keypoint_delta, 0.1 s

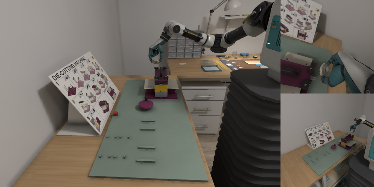R 90 286 1067, 3 96 -27, -96 10 28, 24, tips 15 19 124, 14 72 125, 7 45 63, -10 43 56, -22 41 51. Base. Camera 455, -2 44 90, 100 4 0

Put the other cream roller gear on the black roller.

R524513532483491476510489466t502529492i504472491m500500501r500500500l500500500 B500500500
